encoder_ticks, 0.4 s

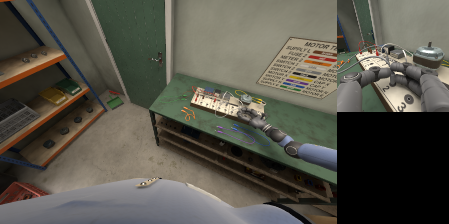R joints 69 76 -119 104 35 10 168, 757 -423 85, 79 59 -17, 57 -81 -12, 1, tips 0 -15 158, 15 3 159, -15 14 160. Torso joints 782. Base. Camera 128 5 751, 61 12 -79, 19 -98 -1
2832,2910,691,3235,2443,2163,3964,1,0,-15,158,15,3,159,-15,14,160,782,0,0,2048

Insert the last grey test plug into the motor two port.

2806,2901,709,3224,2449,2166,3962,0,0,-1,150,15,-7,153,-15,1,154,781,0,0,2048
